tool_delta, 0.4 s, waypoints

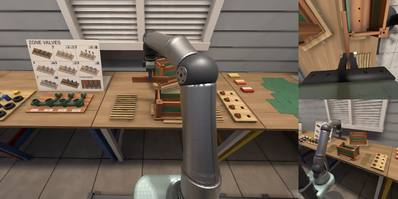R 6 398 595, 0 100 0, -1 0 -100, 10. Base. Camera 1446, 0 71 71, 100 0 0

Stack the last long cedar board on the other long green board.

R664511505500500500490
